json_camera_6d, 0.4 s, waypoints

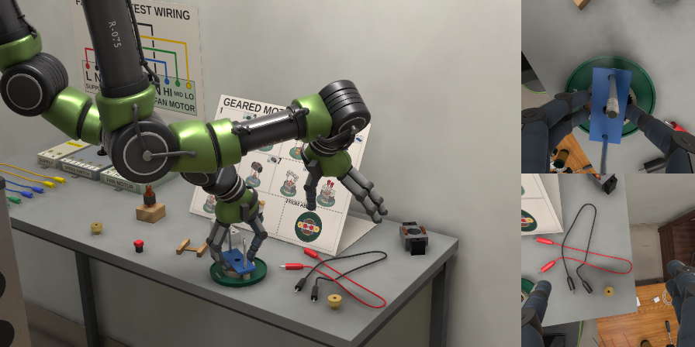R 154 64 1549, 33 79 52, 79 8 -61, 126, tips 0 -75 146, 12 74 147, -12 74 147. L -47 170 1689, 0 92 39, 90 -17 41, 38, tips 0 27 144, 12 -28 147, -12 -29 147. Base. Camera 855, -4 -92 -39
{"right": {"position": [0.154, 0.064, 1.549], "rotation": [0.525, -0.609, 0.594, 0.786, 0.080, -0.613], "gripper": 0.126, "thumb": [0.000, -0.075, 0.146], "index": [0.012, 0.074, 0.147], "middle": [-0.012, 0.074, 0.147]}, "left": {"position": [-0.047, 0.170, 1.689], "rotation": [-0.441, -0.348, 0.828, 0.898, -0.167, 0.408], "gripper": 0.038, "thumb": [0.000, 0.027, 0.144], "index": [0.012, -0.028, 0.147], "middle": [-0.012, -0.029, 0.147]}, "base": [0.000, 0.000, 0.000]}

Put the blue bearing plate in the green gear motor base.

{"right": {"position": [0.154, 0.064, 1.549], "rotation": [0.525, -0.610, 0.594, 0.786, 0.079, -0.614], "gripper": 0.126, "thumb": [0.000, -0.075, 0.146], "index": [0.012, 0.074, 0.147], "middle": [-0.012, 0.074, 0.147]}, "left": {"position": [-0.046, 0.171, 1.689], "rotation": [-0.440, -0.348, 0.828, 0.898, -0.167, 0.407], "gripper": 0.050, "thumb": [0.000, 0.037, 0.145], "index": [0.012, -0.030, 0.147], "middle": [-0.012, -0.031, 0.147]}, "base": [0.000, 0.000, 0.000]}
